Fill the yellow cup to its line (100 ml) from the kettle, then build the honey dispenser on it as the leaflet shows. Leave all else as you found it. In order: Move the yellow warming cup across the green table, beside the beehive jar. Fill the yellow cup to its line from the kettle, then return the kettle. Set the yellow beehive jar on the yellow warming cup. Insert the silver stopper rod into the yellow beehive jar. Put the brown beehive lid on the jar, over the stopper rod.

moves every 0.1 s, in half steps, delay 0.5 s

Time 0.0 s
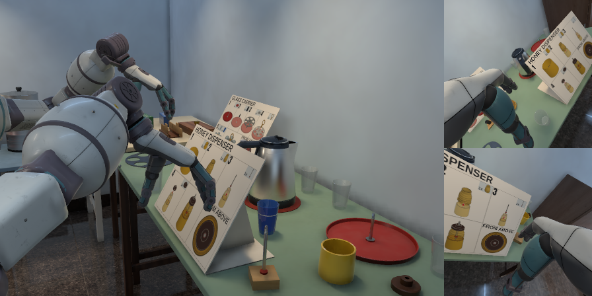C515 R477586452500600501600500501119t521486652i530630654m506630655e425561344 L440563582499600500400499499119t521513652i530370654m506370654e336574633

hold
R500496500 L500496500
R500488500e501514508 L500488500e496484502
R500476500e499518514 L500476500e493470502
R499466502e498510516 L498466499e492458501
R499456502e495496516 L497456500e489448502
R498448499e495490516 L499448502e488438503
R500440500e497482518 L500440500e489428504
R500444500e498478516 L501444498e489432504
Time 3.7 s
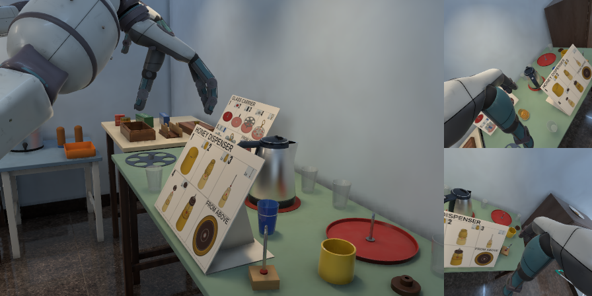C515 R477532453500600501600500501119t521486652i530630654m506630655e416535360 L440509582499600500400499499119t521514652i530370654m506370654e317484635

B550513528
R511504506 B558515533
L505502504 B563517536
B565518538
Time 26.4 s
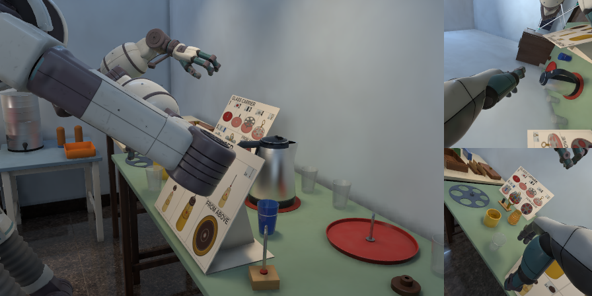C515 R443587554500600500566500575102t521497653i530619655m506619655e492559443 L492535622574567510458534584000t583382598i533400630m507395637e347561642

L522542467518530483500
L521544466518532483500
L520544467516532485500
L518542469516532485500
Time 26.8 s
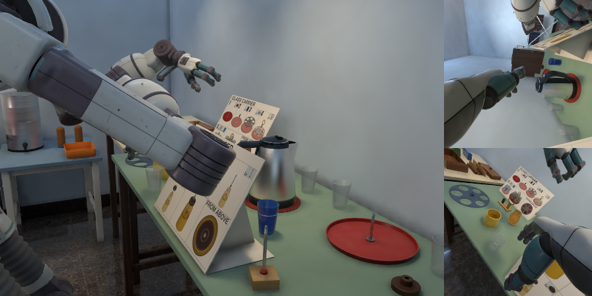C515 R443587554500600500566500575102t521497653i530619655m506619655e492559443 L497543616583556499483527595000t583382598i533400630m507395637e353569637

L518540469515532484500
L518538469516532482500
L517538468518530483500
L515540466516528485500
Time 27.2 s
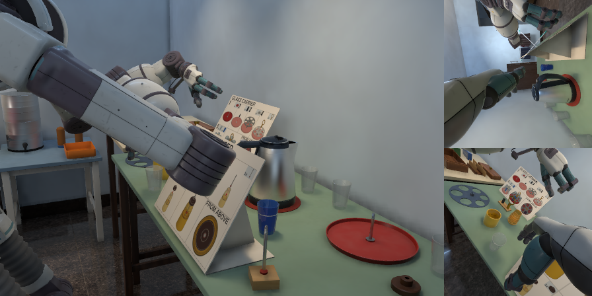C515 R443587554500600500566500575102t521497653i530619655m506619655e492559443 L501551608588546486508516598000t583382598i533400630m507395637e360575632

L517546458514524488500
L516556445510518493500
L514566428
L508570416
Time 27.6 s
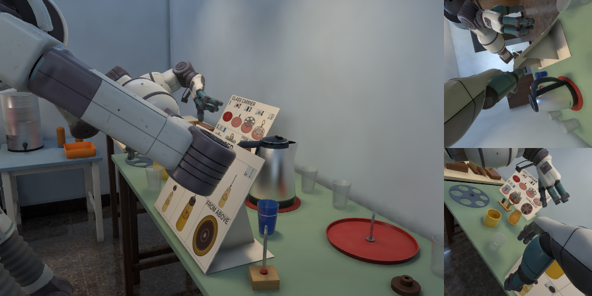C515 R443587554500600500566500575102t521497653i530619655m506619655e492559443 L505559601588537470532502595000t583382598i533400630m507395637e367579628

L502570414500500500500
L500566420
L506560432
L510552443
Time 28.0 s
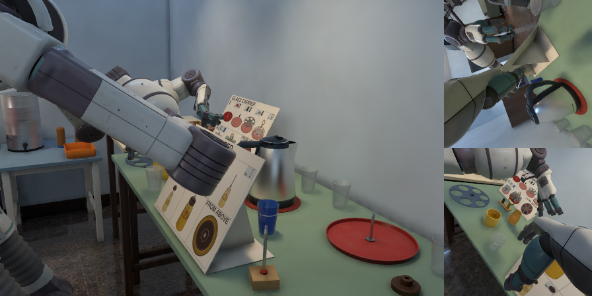C515 R443587554500600500566500575102t521497653i530619655m506619655e492559443 L508569592585532458547489588000t583382598i533400630m507395637e374582625

L517548450
L519548457
L522540467
L518530476
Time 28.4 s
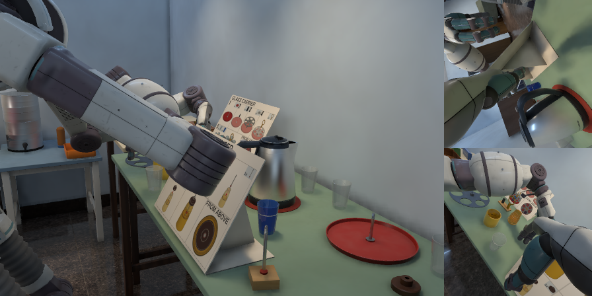C515 R443587554500600500566500575102t521497653i530619655m506619655e492559443 L509583574585532457548489587000t583382598i533400630m507395637e372590616

L510514487
hold
hold
hold
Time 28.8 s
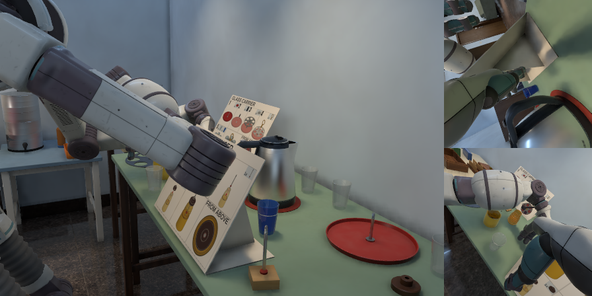C515 R443587554500600500566500575102t521497653i530619655m506619655e492559443 L513593564585532457548489587000t583382598i533400630m507395637e373594609

L516504499
L534510498500498500500
L549512494500496500500
L552514494
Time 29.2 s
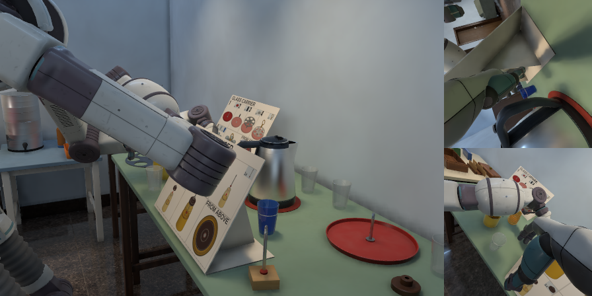C515 R443587554500600500566500575102t521497653i530619655m506619655e492559443 L515597560585532457548489587000t583382598i533400630m507395637e375596606

L548510496500496500500
L538508499
L531502498
L526500499
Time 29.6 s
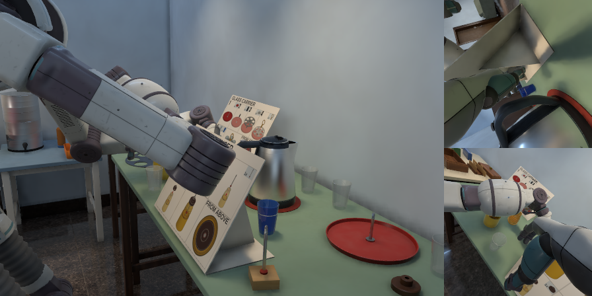C515 R443587554500600500566500575102t521497653i530619655m506619655e491559443 L518598560585532458548489587000t583382598i533400630m507395637e378596606

L516500499
hold
hold
Li500506497m500507497
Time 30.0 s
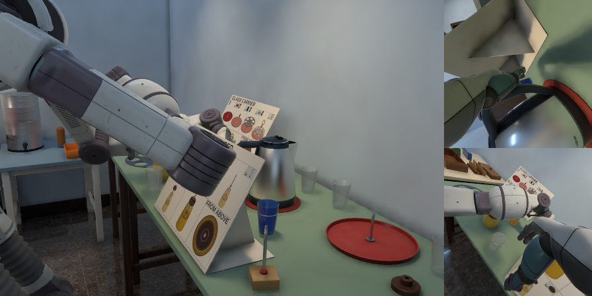C515 R443587554500600500566500575102t521497653i530619655m506619655e492559443 L528600559586532459546489588000t583382598i533400630m507395637e386596603

Li499516491m500518491
Li499516491m500518491
Li499514490m500516489
Li500512489m500514488
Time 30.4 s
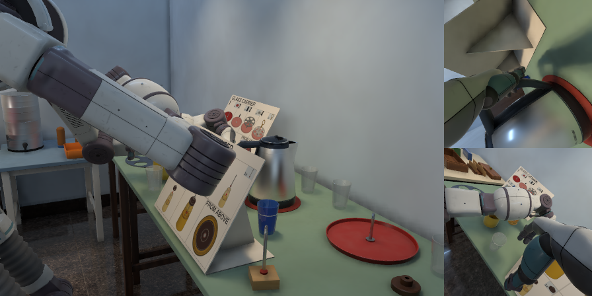C515 R443587554500600500566500575102t521497653i530619655m506619655e492559443 L531600559586532460546489588000t584382598i533400630m507395637e389595602

Li500511488m500512487
Li500509488m500510487
Li500508488m500508486
Li500508487m500509486
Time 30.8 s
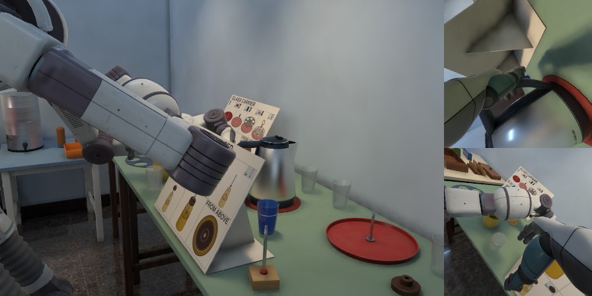C515 R443587554500600500566500575102t521497653i530619655m506619655e492559443 L531600559586532460546489588000t584382598i532413622m507410630e389595602

Li500508487m500509485
Li500507486m500509485
Li500500501m500502496
Li501500500m500499500
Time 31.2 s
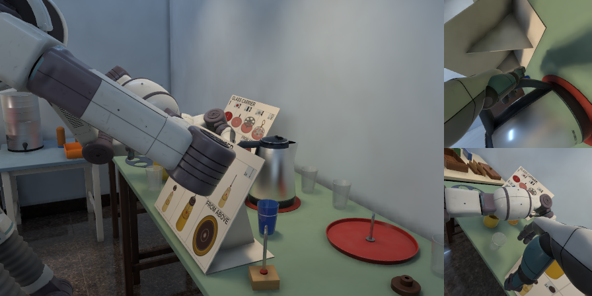C515 R443587554500600500566500575102t521497653i530619655m506619655e492559443 L531600559586532460546489588000t584382598i532427608m507426614e389595602

Li500500499m500500499
Li500500498m500500498
Li500501497m500500498
Lm500500497
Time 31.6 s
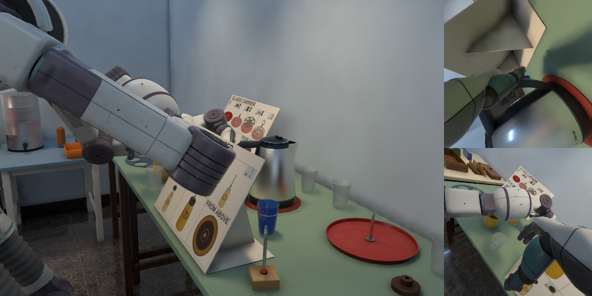C515 R443587554500600500566500575102t521497653i530619655m506619655e491559443 L531600559586532460545489588000t584382598i532437593m507437595e389596602

hold
Li500501496m500501496
Lm500500496
hold
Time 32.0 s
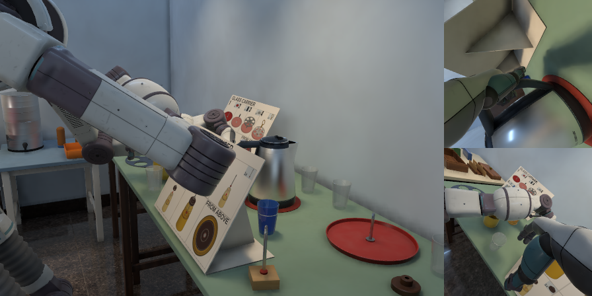C515 R443587554500600500566500575102t521497653i530619655m506619655e492559443 L531600559586532460545489589000t584382598i532437593m507438593e389596602

Li500501496m500500496
hold
L502498501m500500497
L502486501m500500497
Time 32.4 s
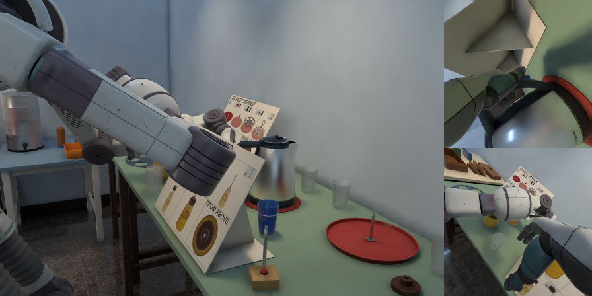C515 R443587554500600500566500575102t521497653i530619655m506619655e492559443 L531600559586532460545489589000t584382598i532438592m507437590e389596602

L503472502i500501496m500500497
L502454501m500500497
R498498499 L497442500m500500496
L494432501i500501496
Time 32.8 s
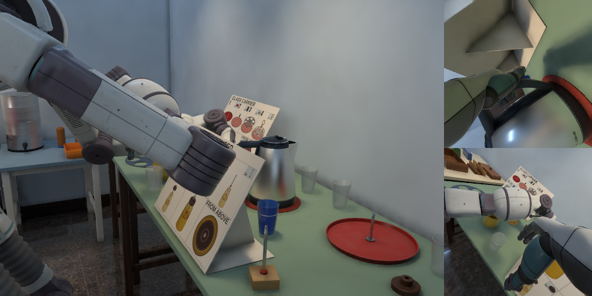C515 R443587554500600500566500575102t521497653i530619655m506619655e492559443 L531600559586532460545489588000t584382598i532439591m507437585e389596602

L496432502
R498500499 L497442500
L498460499
L498478499i500500496
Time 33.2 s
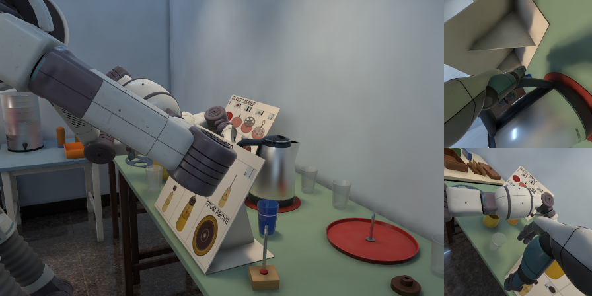C515 R444587554500600500566500575102t521497653i530619655m506619655e492559443 L532597559586532460545489588000t585382597i532440590m507438584e391595603

hold
L496494499
Li500500496
hold
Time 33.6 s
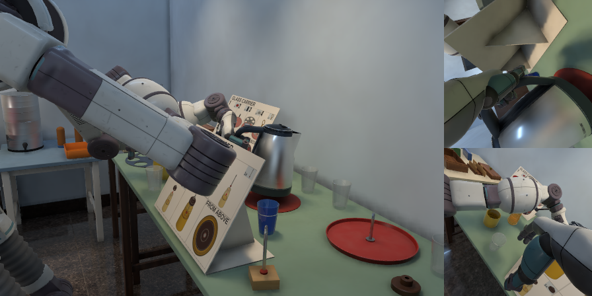C515 R443586554500600500566500575102t521497653i530619655m506619655e492559443 L531585559585533460546490588000t585381595i532441590m507440584e393592606

L497494500502500494500
L495488506i500500496
L487478518
L477460538
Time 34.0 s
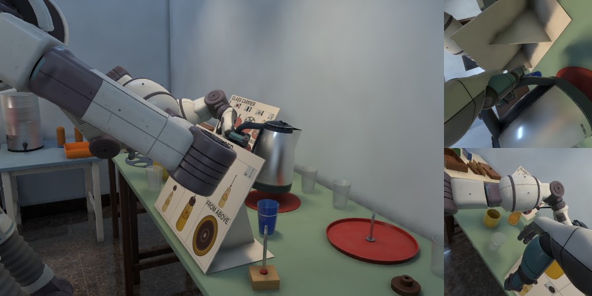C515 R444587554500600500566500575102t521497653i530619655m506619655e492559443 L532583559585533460546490588000t585381594i532441589m507440584e394591606

L467446555
L461436569
L459430572
L458430573
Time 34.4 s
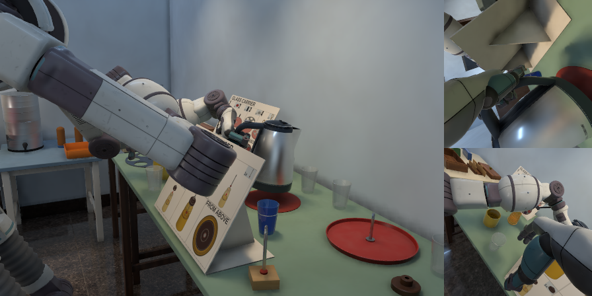C515 R444587554500600500566500575102t521497653i530619655m506619655e492559443 L531583560586533460546490588000t585381594i532441589m507440584e393591607

L455430571
L450436570
L443438570
L437442568e455470541
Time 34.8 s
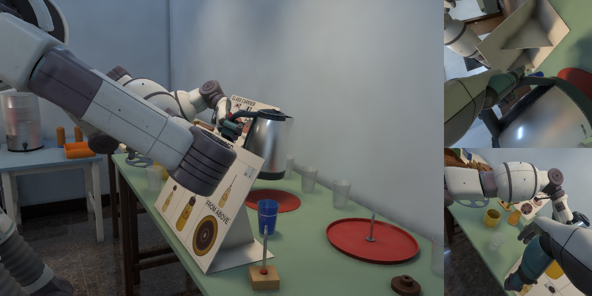C515 R444587554500600500566500575102t521497653i530619655m506619655e492559443 L526574570586533460545489588000t585381594i532442589m507440584e390588613

L431446566e446472539
L425452561i501500496e439474535
L418456556500498500500
L413464553501498506500
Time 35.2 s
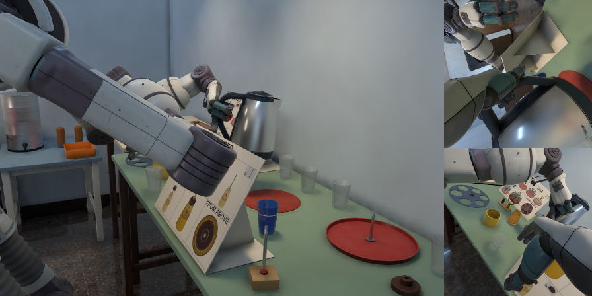C515 R444587554500600500566500575102t521497653i530619655m506619655e492559443 L517561585585533460546489588000t586381594i532442589m507440584e384582622

L408470546500498507500
L405478541498498509500
L401484536500496507500
L399490532500496507500i500500496
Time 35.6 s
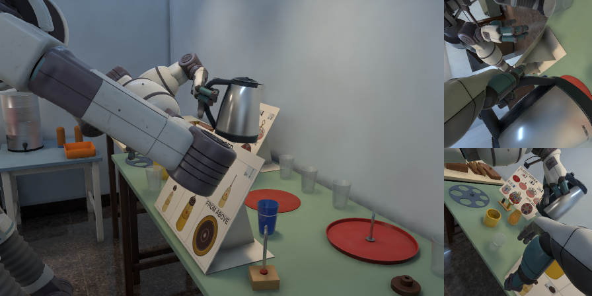C515 R443587554500600500566500575102t521497653i530619655m506619655e492559443 L503551599586533460545489588000t586381594i532442589m507440584e373576630

L398494526500498507500
L394498521501498508500
L395500517500498510500e416498482
R504494505500496500500 L394502508500496510500e418500476
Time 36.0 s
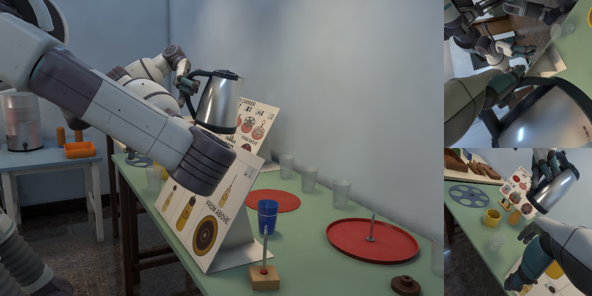C515 R443587554500600500566500575102t521497653i530619655m506619655e492559443 L485546609584538462544494590000t586381594i532442589m507440584e358571635

R511484518500492500500 L394504501499496512500
R523472537503484500500 L395508494498496516500
R533460557503478500500 L398512486497494520500
R543458569503472500500e526448525 L401516476498494523500e423500460
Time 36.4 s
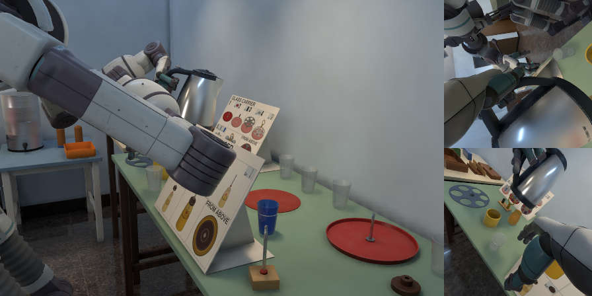C515 R443587554500600500566500575102t521497653i530619655m506619655e492559443 L464545615582544464542497591000t586381595i532442589m507440584e340570634

R549460579503470500500e525446526 L403518465498492523500
R548468573503468500500 L407522458498492526500
R539478561503464500500 L413526453497492528500
R533486552504462501500 L422528454496492529500
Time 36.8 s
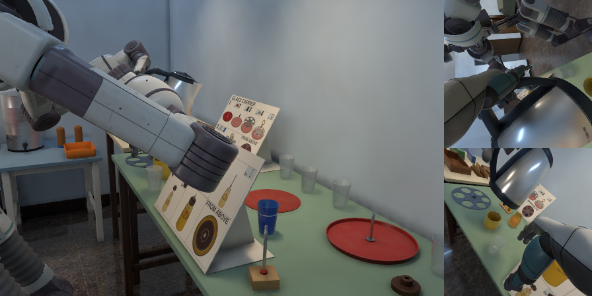C515 R446584558500600501562500579102t521497653i530619655m506619655e493557444 L443547616579551466539503592000t586382595i532442589m507440584e324571628

R533492552504460501500 L434530458496492529500m500498495
R535496553504460501500 L446534465496494529500i500500495e451478476
R537502557504460501500 L458542473494500528500m500498495e444452498
R537506557504460501500 L472550481492504527500e452438517
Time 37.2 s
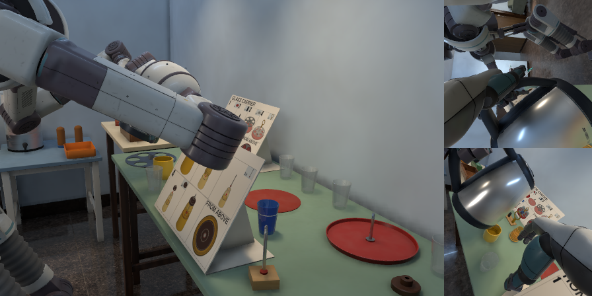C515 R455576573500600501544499590102t521497653i530619655m506619655e498546450 L423552610571563469531511594000t586382595i532442589m507440584e308572618

R534512555504460501500 L487556488491504526500m500498495e478450526
R535516553504462501500 L499550494492504524500
R537526555504462501500 L506540499493504520500
R539536561504466501500 L506522502498502513500m500499496
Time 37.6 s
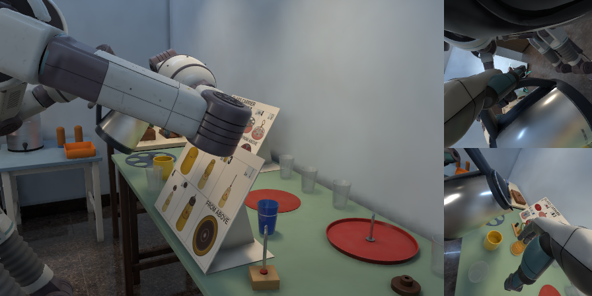C515 R462574584500600503517497598102t521497653i530619655m506619655e500540453 L409560601559575471523519595000t586382596i532443589m507440583e296572609

R543552569502470501500
R540564570502474501500 L497494500502500501500i500500496m500499496
R537566565503476500500 Lm500499496
R530560550504480498500e473520557
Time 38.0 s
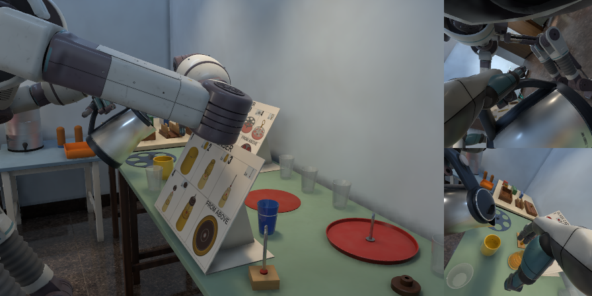C515 R469576596499600505489495599102t521497653i530619655m506619655e501537459 L405572598544582464521530593000t586383597i532443588m507440582e290563612

R522546534504486498500 Li501500496m500499496
R514526518501492498500
Lm500499496
R500500500 Li500500495
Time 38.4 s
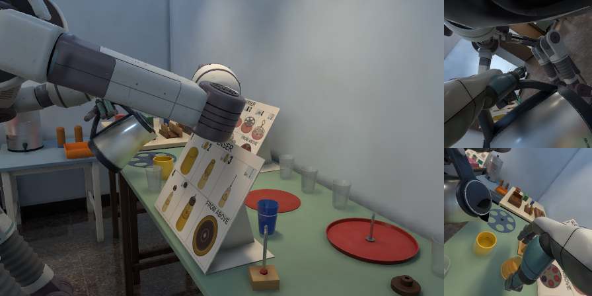C515 R478586610497600505467494594102t521497653i530619655m506619655e497539472 L406576598539584462520533592000t586383597i532443588m507441581e292562615

Lm500499496
hold
hold
L500492500500500503500m500498496
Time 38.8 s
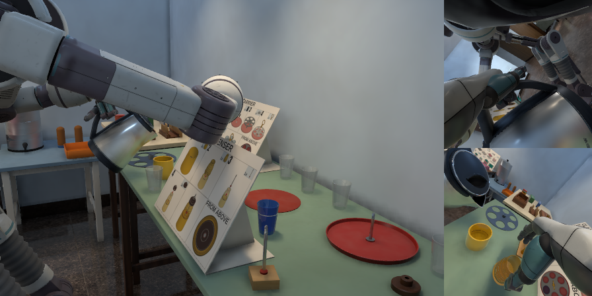C515 R483596618496600506457493590102t521497653i530619655m506619655e492542482 L406576598539584461520533592000t586383597i532444587m508442580e292562615

L500494500499502504500
L501494498500502507500
L501494498500502507500
L502494501500502507500m500499496
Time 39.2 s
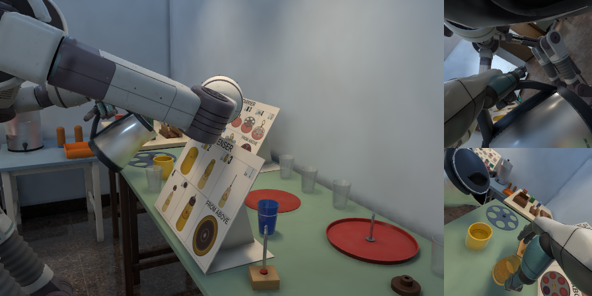C515 R483596618496600506457493590102t521497653i530619655m506619655e492542482 L406576598539584461520533592000t586383597i532445586m508442579e292562615

L502494501498500506500
L500496500498500506500
L501496498499502504500m500498496
L501494498499502504500
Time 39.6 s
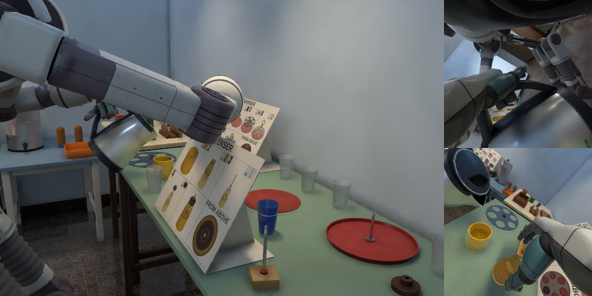C515 R483596618497600506457493590102t521497653i530619655m506619655e492542482 L406576598536584459520535591000t586383597i532445586m508442579e293561616

L501494498499502504500
L500494500500502507500
L502496501500502507500m499498496
L502494501500500507500
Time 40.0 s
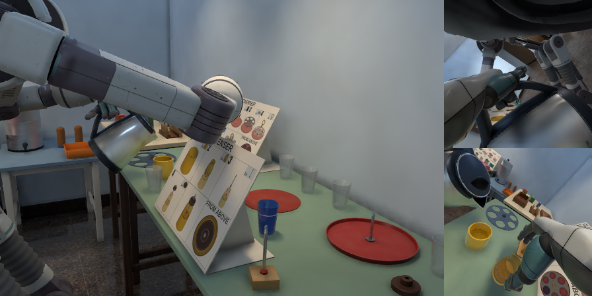C515 R483596618497600506457493590102t521497653i530619655m506619655e492542482 L406577597532584457519539590000t586383597i532445586m508443578e294560618

L501496498500500507500
L501494498500502507500i501500495
L503496500498502506500m500498496
L503494502498500506500
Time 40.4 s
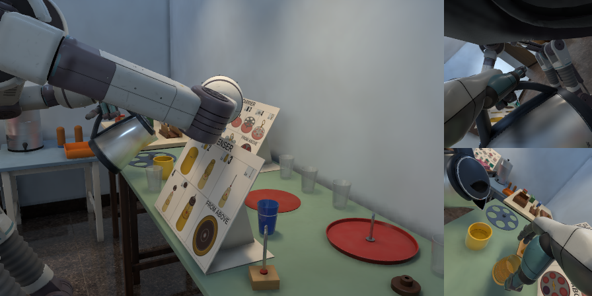C515 R483596618497600506457493590102t521497653i530619655m506619655e492542482 L407577597529584454519542589000t586383598i532445586m508443578e296559620

L502496501500500507500
L503494500501502506500i500499495m500498496
L503496500501502506500
L503496500501502506500
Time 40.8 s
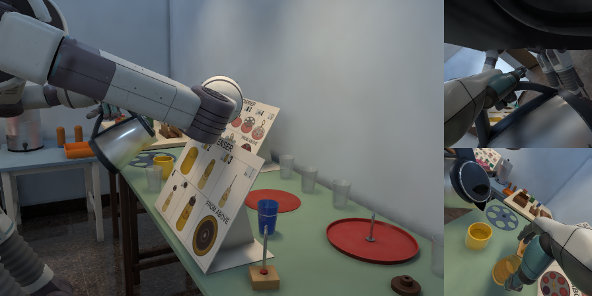C515 R483596618497600506457493590102t521497653i530619655m506619655e492542482 L407578597525584452518545588000t586383598i532446586m507443577e297558623

L502496501500500507500m500498496
L502496501500500507500i501499495
L502496501500502507500
L503496500501502506500m500498496
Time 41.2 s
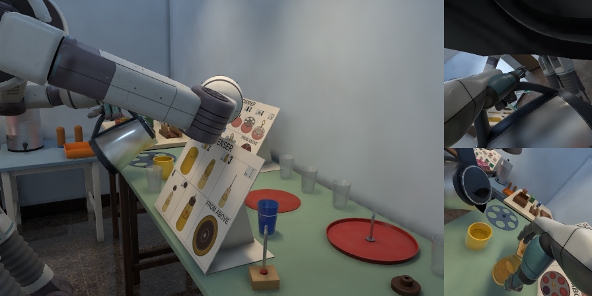C515 R483596618497600506457493590102t521497653i530619655m506619655e492542482 L408579597521584449517548586000t586383598i532446585m507444576e299557625

L504496501501502506500
L504496501500500507500m500498496
L504494501500500507500
L503496500500502507500m500498496
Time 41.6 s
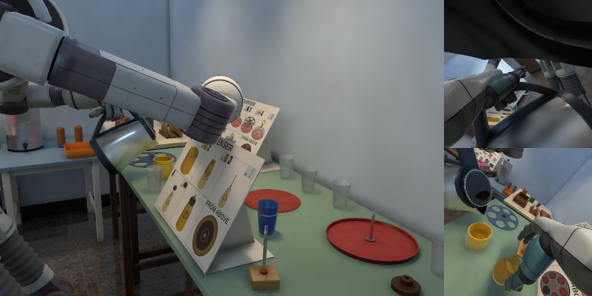C515 R483596618497600506457493590102t521497653i530619655m506619655e492542482 L408579597517583447515551585000t586384598i532447585m507444576e301556626

L502496501501502506500i500499495
L502498501501500506500m500498496
L504496501501500506500
Lm500498496
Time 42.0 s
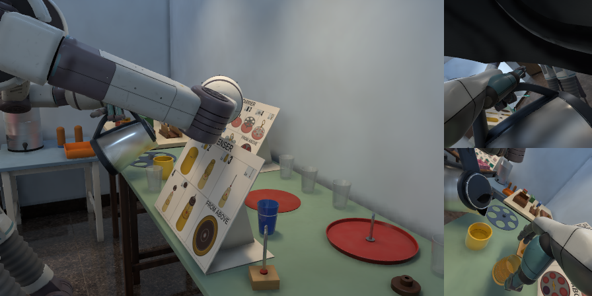C515 R483596618497600506457493590102t521497653i530619655m506619655e492542482 L409580597514582445514553583000t586384598i532447584m507445575e303555628

L502492501i501499495
L499494502503500502500
Lm500497496
hold
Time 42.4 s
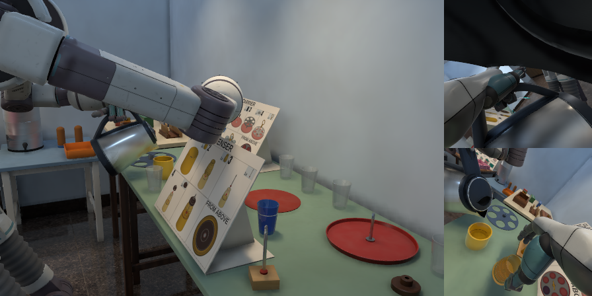C515 R483596618497600506457493590102t521497653i530619655m506619655e492542482 L409581596510581443513556582000t586384598i531448584m507445574e304555630

hold
hold
hold
hold
